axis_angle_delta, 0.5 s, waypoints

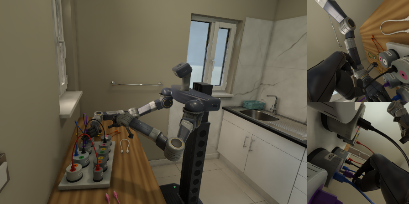R 731 6 966, 79 55 -27, -57 82 2, 0, tips 15 38 124, 17 51 125, 7 45 63, -10 43 56, -22 42 51. L 562 5 1042, 70 -54 -47, 61 79 0, 15, tips 17 -25 107, 17 -68 108, 7 -44 74, -10 -40 66, -21 -39 59. Base. Camera 661 1088 1504, -32 -91 -26, -95 32 6

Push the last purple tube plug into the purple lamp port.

right position: -0.1 -4.6 0.0; rotation: -0.02 0.03 -1.00 3.4; thumb: 0.3 2.5 -1.1; index: 0.5 -2.4 -1.2; middle: 0.0 0.0 0.0; ring: 0.0 0.0 0.0; little: 0.0 0.0 0.0
left position: -0.1 -3.6 0.1; rotation: -0.01 0.05 -1.00 3.4; gripper: 1.6; thumb: 0.0 0.1 0.0; index: 0.0 0.0 0.0; middle: 0.0 0.0 0.0; ring: 0.0 0.0 0.0; little: 0.0 0.0 -0.1
base: 0.0 0.0 3.4
